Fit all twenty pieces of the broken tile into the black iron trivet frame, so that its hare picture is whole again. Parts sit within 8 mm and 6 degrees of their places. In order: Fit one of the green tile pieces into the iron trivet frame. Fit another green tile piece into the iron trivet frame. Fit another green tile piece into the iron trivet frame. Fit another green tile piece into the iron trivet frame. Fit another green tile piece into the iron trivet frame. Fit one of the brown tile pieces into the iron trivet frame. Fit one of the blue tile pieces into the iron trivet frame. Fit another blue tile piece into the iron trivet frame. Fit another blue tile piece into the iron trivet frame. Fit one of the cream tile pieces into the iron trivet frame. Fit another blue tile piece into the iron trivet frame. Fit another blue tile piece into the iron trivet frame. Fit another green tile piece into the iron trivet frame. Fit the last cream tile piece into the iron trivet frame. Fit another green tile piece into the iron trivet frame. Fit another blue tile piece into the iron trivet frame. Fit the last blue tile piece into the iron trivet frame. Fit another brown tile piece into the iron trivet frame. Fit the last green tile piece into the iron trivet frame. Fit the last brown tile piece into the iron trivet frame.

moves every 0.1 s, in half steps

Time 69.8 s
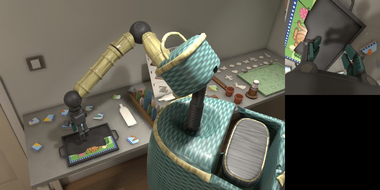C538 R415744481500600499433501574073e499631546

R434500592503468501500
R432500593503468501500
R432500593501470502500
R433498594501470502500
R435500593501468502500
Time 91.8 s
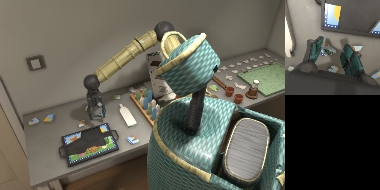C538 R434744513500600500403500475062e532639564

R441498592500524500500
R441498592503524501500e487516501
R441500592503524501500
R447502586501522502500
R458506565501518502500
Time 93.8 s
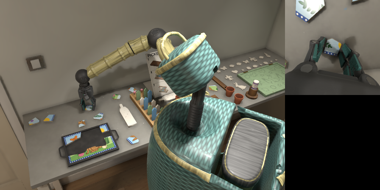C538 R415755543500600500400500503054e523649564

hold
hold
hold
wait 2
R505476492500504500500
R510452482500510500500
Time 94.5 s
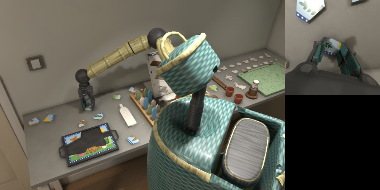C538 R415753543500600500400500504041e523648564

R527444453500526500500
R545456424500542500500
R553474407500550500500
R556488400499554498500
R558496399499556498500
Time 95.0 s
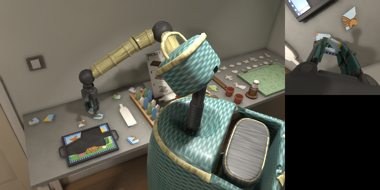C538 R427744523499600500408499540041e529637563

R559500396499556498500
R560500395497556499500
R559500396498556501500
R558506399499556498500e481478484
R556514403499554498500
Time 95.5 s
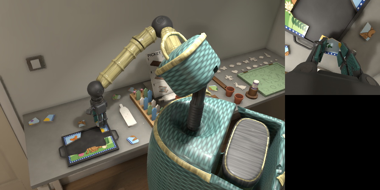C538 R442744496499600500441499581041e527629559

R544522422499542498500
R531522446497530499500
R516514472497516499500
hold
R502500499500500500500
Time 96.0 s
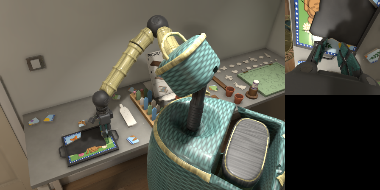C538 R449748484500600499462500593041e522627556

hold
hold
hold
R499502498
R499504498
R500508500
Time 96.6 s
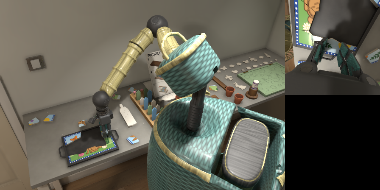C538 R450748483500600500462500592041e521628556

R500510500
R500508500
R502502499
hold
hold
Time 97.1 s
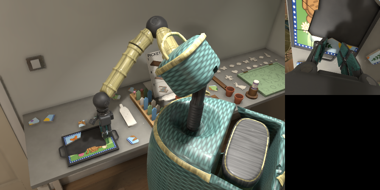C538 R450750483500600500462500592041e521628556

hold
R500500500500500500510
R500500500500500500508
hold
hold
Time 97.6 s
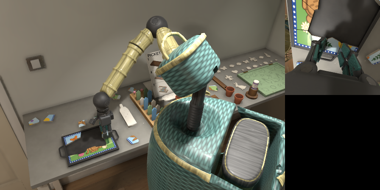C538 R450750484500600500462500592050e521628556

R496496500502500499509
R483482506500502500500
R462470514500504500516
R432470527500508500500
R405478537500510500508
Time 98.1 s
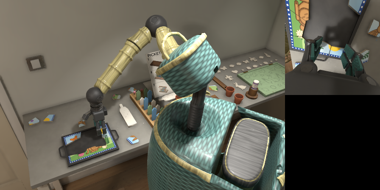C538 R439744488500600500466500594071e519627555

R392490542500512500500
R391498543500512500500
R392500542501512502500e446524484
R391500543501512502500
R391502543501512502500
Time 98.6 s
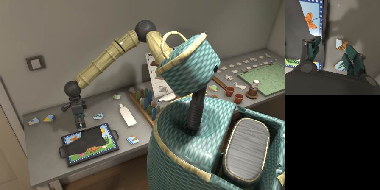C538 R412744499501600500476501597076e506631550

R391502543501512502500
R391500543501512502500
R391500543501512502500
R391502543501514502500
R391502543501514502500
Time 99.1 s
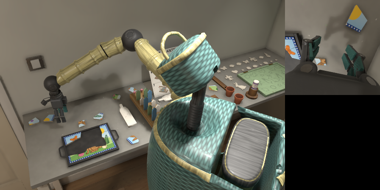C538 R383744511501600499487501599076e489640542

R392502542502512503500
R397502542502510503500
R418506531503508501500
R446512519503506501500
R476510510
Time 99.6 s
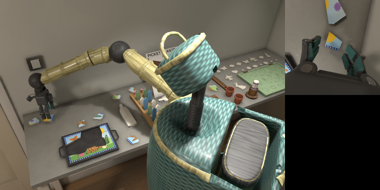C538 R359745521501600499496501600076e473651531

R493502504
hold
hold
hold
R500502500500500500492
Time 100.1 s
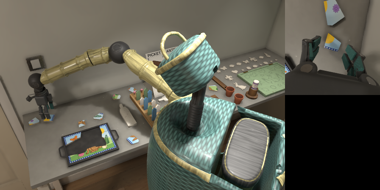C538 R358745521500600500496500600076e472652531

R501516502
R503530501500502500500
R502538499
R500534500
R500524500
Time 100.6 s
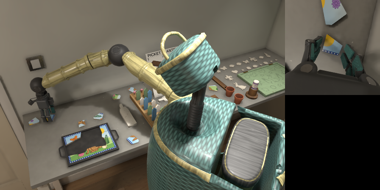C538 R359753521501600500497500600068e471656531

R500516500
R499508498
hold
hold
R502498499501500502479
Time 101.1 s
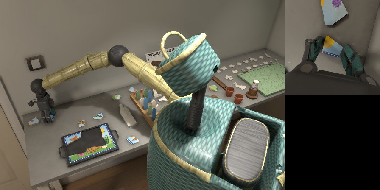C538 R358755521500600500497500600068e471657531

hold
hold
hold
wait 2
R500500500500500500490
hold
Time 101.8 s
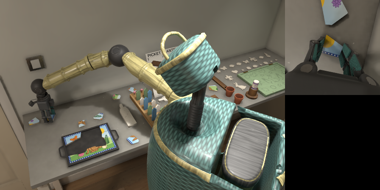C538 R359755521500600500497500600054e471656531

hold
hold
hold
R505476497500494500500
R516452492500486500500
R549444480500464500500
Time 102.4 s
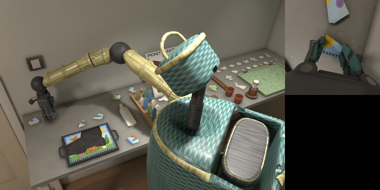C538 R361749520499600501489499599054e473653532

R581454467499440498500
R600472460499426498500
R605488457499422498500
R607496456498420497500
R607498456498418497500
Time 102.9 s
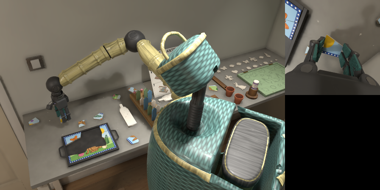C538 R388744509499600501427499569054e492643546

R608500455499416498500
R608502455499418498500
R608500455499418498500
R608500455500418496500
R608508455500418496500
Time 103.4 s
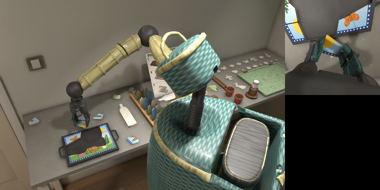C538 R417744497499600501400499499054e509641556

R601516458499422498500
R581520467499438498500
R558522476499458498500
R529516487499478498500
hold
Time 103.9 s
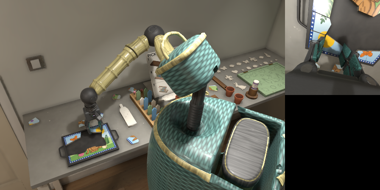C538 R433748490499600500409499458054e518643560

hold
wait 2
R499502498
R499504498
R499508498
R500510500
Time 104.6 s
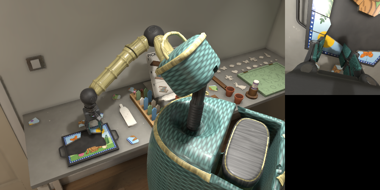C538 R433749490500600500409500458054e517643560

R502508503
R506502506
R505498504
hold
hold
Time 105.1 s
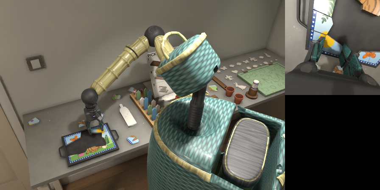C538 R434750491500600500409500458054e518644561

R500500500502500499510
R498498501502500499511
R483484503500506500500
R462472507500516500503
R429470515500532500500
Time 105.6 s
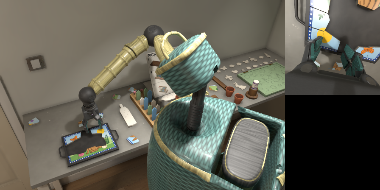C538 R430747492500600500407500463069e516642560

R401476523500544500504
R387486526500550500500
R383496527500552500500
R383500527501554502500e428516462
R385500526501554502500
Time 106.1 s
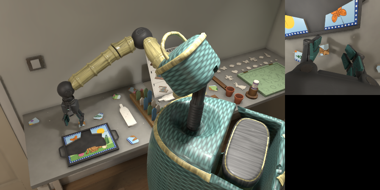C538 R400744499501600500400501508073e499643551

R385500526501552502500
R383502527501552502500
R383502527501552502500
R383502527501552502500
R384500529504554502500
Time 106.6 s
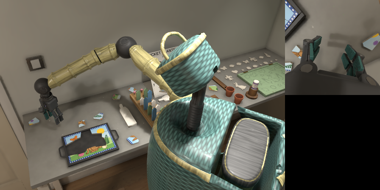C538 R369744507501600499416502554073e479649536

R386500527504554502500
R389500525502550503500
R392502523502548503500
R412508521501540502500
R436512513503528501500
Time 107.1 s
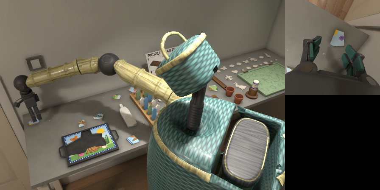C538 R341744514501600499449502586073e458662515

R466510509504516502500
R488504503
R499500503
hold
R500502500500500500492
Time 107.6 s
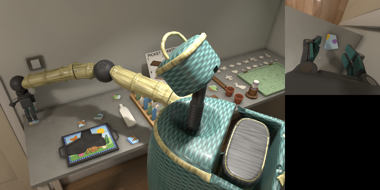C538 R336745515500600500455500589073e454666509

R500514500
R501528502
R500538500500502500500
R500536500
R501528497
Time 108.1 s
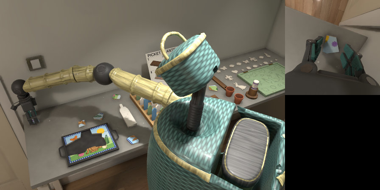C538 R336753515500600500456500590065e453670509

R502518499
R500508500
R500502500
hold
R500498500500500500479
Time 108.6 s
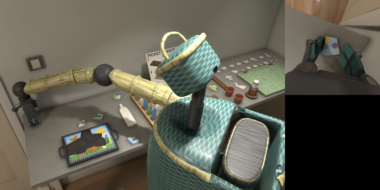C538 R336755515500600500456500590065e453672509

hold
hold
hold
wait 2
R507476496500494500490
R518454491500486500500
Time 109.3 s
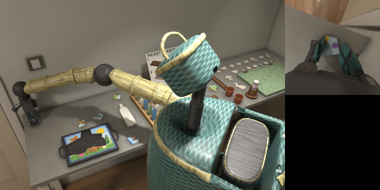C538 R337754515501600500454500589051e454670510

R544446485500466500500
R572456475500444500500
R592470470499428498500
R603486465499418498500e574448579
R610496461498414497500e574458572
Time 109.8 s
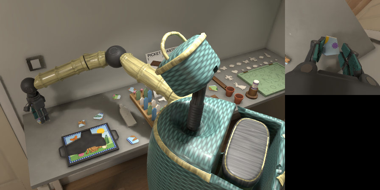C538 R356744508499600501415499553051e470654528

R611498458498414497500
R609500460498412497500
R610500461498412497500
R610500461499412498500
R612500460499412498500
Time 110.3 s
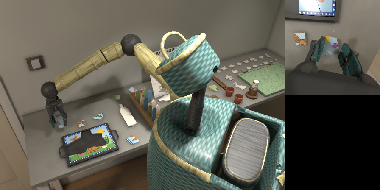C538 R385744497499600501403499475051e489647545

R612500460501412497500
R610500461500412496500
R609502460500414496500
R609502460499414498500
R610506461499412498500
